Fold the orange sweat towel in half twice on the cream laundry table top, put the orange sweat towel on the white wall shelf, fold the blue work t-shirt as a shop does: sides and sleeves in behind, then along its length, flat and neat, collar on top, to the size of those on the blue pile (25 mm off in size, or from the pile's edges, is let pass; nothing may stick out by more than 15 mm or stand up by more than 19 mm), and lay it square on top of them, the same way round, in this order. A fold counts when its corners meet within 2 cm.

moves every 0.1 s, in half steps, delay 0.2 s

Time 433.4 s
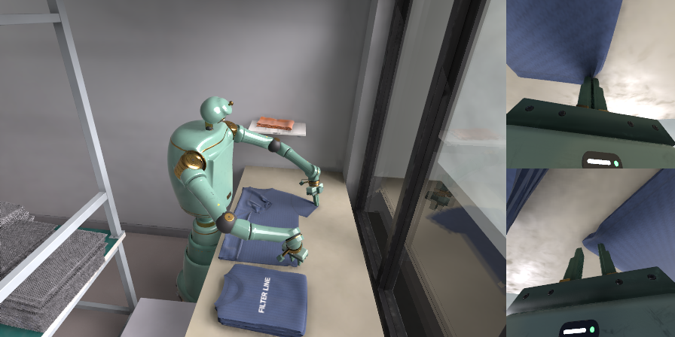C528 R554769513515595528420495560027e477696497 L601772634517595475574504568003e535690682

hold
hold
R501502508
R504504516
R504506514
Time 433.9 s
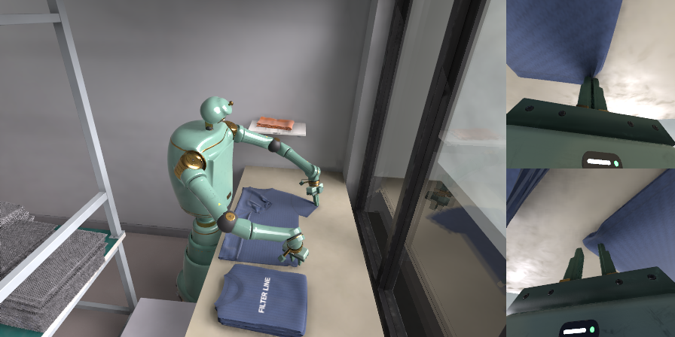C528 R555769514515595528419496558027e477697498 L601772634517595475574504568003e535690682

R501506506
R501508504
R500508502
hold
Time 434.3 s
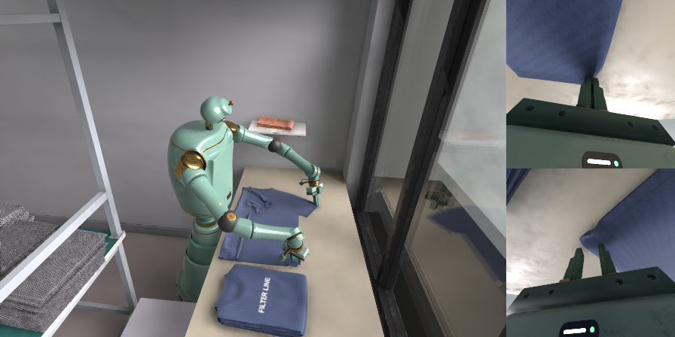C528 R555771516514595528419495558027e478697499 L601772634517595475574504568003e535690682

R500502500
hold
hold
hold
